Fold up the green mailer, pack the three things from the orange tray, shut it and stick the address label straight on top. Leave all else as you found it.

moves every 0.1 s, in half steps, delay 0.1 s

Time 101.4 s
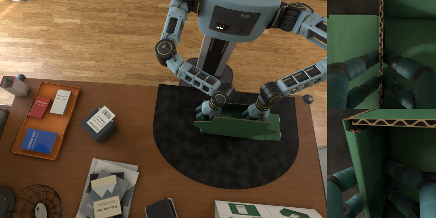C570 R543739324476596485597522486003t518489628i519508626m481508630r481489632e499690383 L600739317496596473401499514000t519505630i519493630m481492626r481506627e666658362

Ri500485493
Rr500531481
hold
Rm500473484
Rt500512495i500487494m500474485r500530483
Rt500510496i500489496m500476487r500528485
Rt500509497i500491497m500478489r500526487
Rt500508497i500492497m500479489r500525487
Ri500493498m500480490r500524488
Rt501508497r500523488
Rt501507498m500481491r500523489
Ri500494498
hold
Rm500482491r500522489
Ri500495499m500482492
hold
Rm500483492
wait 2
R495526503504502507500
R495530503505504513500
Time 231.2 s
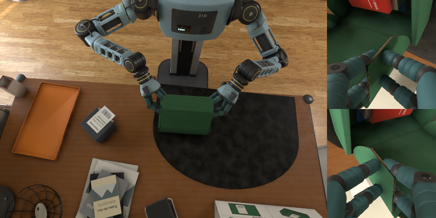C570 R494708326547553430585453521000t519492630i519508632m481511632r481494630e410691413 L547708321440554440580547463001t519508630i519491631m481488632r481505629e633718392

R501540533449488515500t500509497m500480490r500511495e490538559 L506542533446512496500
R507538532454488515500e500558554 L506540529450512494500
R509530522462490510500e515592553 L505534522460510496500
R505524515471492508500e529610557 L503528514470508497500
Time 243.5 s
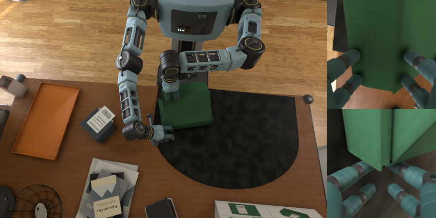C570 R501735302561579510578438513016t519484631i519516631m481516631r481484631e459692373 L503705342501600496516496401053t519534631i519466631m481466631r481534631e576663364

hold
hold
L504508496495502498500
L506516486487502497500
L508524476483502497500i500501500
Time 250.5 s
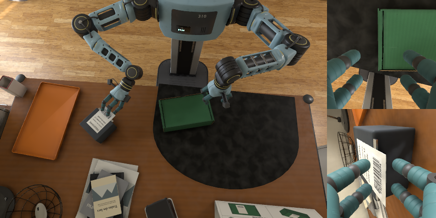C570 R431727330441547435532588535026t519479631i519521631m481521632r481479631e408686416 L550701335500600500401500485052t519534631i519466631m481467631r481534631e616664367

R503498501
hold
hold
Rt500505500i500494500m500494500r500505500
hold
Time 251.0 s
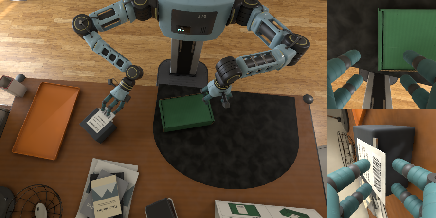C570 R431727330441547435532588535026t519479631i519521631m481521632r481479631e408686416 L550701335500600500401500485052t519534631i519466631m481467631r481534631e616664367

Rt500505500i500494500m500494500r500505500
Rt500505500i500494500m500494500r500505500
Rt500505500i500494500m500494500r500505500
Rt500505500i500494500m500494500r500505500
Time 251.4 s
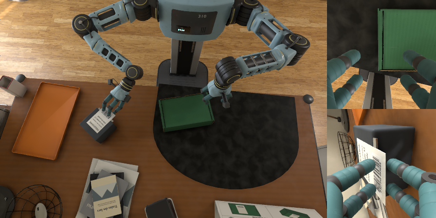C570 R431727330441547435532588535013t519485631i519514631m481514632r481485631e408686416 L550701335500600500401500485052t519534631i519466631m481467631r481534631e616664367

Rt500505500i500494500m500494500r500505500
Rt500505500i500494500m500494500r500505500
Rt500505500i500495500r500505500
Rt500500499i500499500r500503500
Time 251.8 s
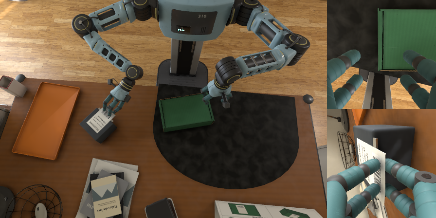C570 R431727330441547435532588535000t519491631i519507632m481507632r481491631e408686416 L550701335500600500401500485052t519534631i519466631m481467631r481534631e616664367

Rt500503498i500494497m500494497r500505497
Rt500506497i500489494m500489494r500510495
Rt500509496i500486493m500486492r500513493
Ri500488494
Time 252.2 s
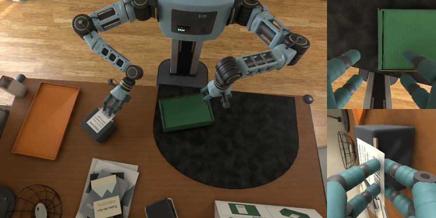C570 R431727330441547435532588535000t519492631i519506631m481506631r481491631e408686416 L550701335500600500401500485052t519534631i519466631m481467631r481534631e616664367

Rm500488494
hold
hold
hold
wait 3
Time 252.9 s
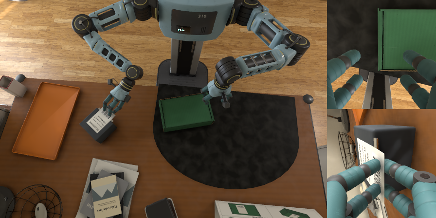C570 R431727329440547435532588534000t519492630i519505631m481505631r481492631e408686415 L550701335500600500401500485052t519534631i519466631m481467631r481534631e616664367

hold
R501492502
R499482498
R496468496
R491456491
R489448488
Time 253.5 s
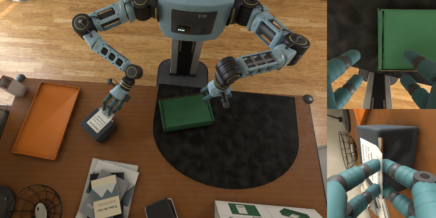C570 R431725329441547435532588535000t519493630i519505630m481505631r481492631e408685416 L550701335500600500401500485052t519534631i519466631m481467631r481534631e616664367

R486442485
R482442482
R481440480
R486434485
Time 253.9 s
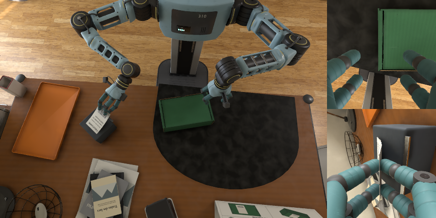C570 R428716326441547435532588535000t519493630i519504630m481504630r481492631e407683417 L550701335500600500401500485052t519534631i519466631m481467631r481534631e616664367

R491426491
R496434497
R500458500
hold
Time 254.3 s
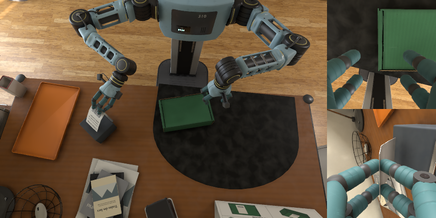C570 R426704324441547435532588535000t519493630i519504630m481504630r481492631e407680417 L550701335500600500401500485052t519534631i519466631m481467631r481534631e616664367

R501494502
hold
Ri500490495m500490495r500513494
hold
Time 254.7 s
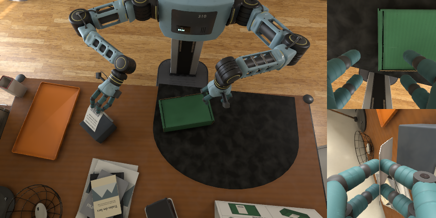C570 R426702324441547435532588535000t519493630i519504630m481504630r481492631e407680417 L550701335500600500401500485052t519534631i519466631m481467631r481534631e616664367

R508498503 L502500499t500494500i500506500m500506500r500494500
R546498506500492500500e505496484 L498502492500502500500t500497500i500504500m500504500r500495500
R588498509500482500500e511492470 L493504481500506500500t500487497i500520496m500520496r500480495e491498496
R618498512500474500500 L488506477500510500500t500495500i500505500m500505500r500494500e478502491
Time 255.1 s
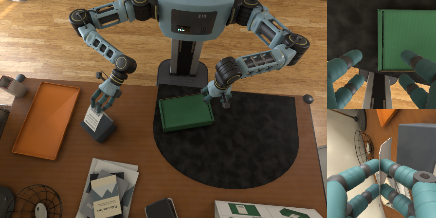C570 R428702324441547434532588535000t519493630i519504630m481504630r481492631e408680416 L549701334500600500401500485045t519530631i519469631m481470631r481531631e616664367

R630500513500472500500e523496448 L486506473498510501500t500496500i500504500m500504500r500496500e475506490
R632500514500472500500 L486506473498510501500t500498500i500504500m500504500r500496500
R631498515500472500500 L486504471498510501500t500486496i500521493m500521493r500480493
R632500516500472500500 L486506473500510500500t500496499i500505499m500505499r500495499
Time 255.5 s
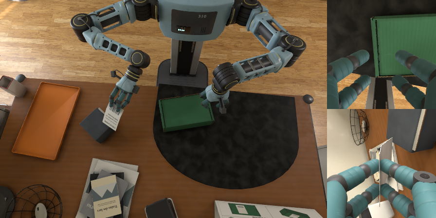C570 R449702326452547426526588539000t519493630i519504630m481504630r481492631e411679408 L547702329500600500400500490030t519524631i519478630m481478630r481522630e612664366

R631502515500472500500 L486506473500510500500t500502502i500494502m500494502r500506502
R631504515500472500500e552500431 L486506473500510500500i500489504
R632504514500472500500e557484431 L486506473498510501500
R631506515500472500500e563464434 L486506473498510501500
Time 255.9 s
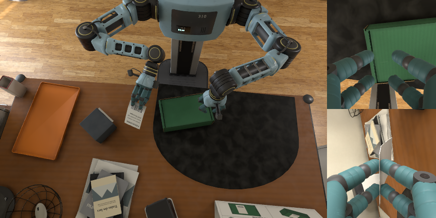C570 R472702328464547419519588543000t519493630i519504630m481504630r481492631e419679396 L544703324500600501400500496024t519521631i519481630m481481630r481519630e608665364

R631508515500472500500e569452438 L485506474498510501500
R631512515500472500500e578448442 L485506474498510501500
R630512513500472500500e583460447 L485504474498510501500
R628512514502472499500e581480452 L486504473498510501500
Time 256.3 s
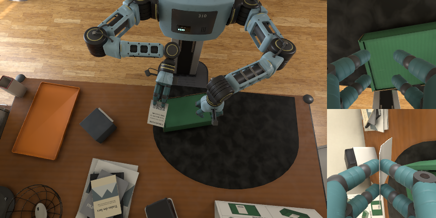C570 R494704330478546414511589545000t519493630i519504630m481504630r481492631e431672385 L542705319500600501400500502027t519522632i519478631m481478631r481522631e603665363

R621512513502474499500e578496458 L487504475497510499500
R586508510501480497500 L489504483
R544504507499490498500
hold
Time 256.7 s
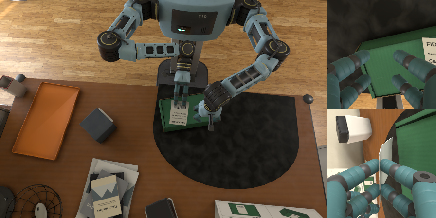C570 R515706332491547412505588547000t519493630i519504630m481504630r481492631e445669377 L540706315500600500400500508027t519522632i519478631m481478631r481522631e598665362

L499498503500500500500
L501498502
hold
Ri500491496m500491496r500514493
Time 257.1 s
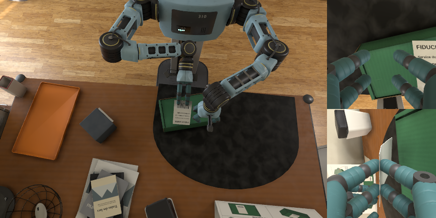C570 R517706332492547412504588547000t519493630i519504630m481504630r481492631e446670377 L539706314501600500400501509027t519522632i519478631m481478631r481522631e597665362

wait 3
R498498501
hold
hold
R499500503
hold
